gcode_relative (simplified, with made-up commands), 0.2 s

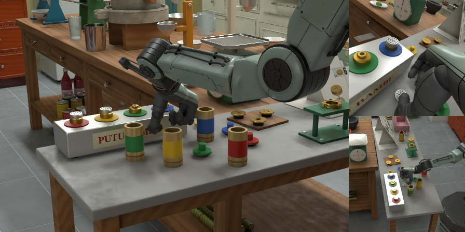R 696 -160 50, 30 0 -95, 1 -100 1, 24, tips 22 26 129, 22 86 130, 8 52 90, -13 48 80. Camera -219 866 520, 62 -72 -30, -76 -65 -2

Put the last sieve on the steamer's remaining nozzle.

G91 G1 X0.9 Y1.5 Z-13.1 A0.2 B-0.4 C-0.7 S23.9
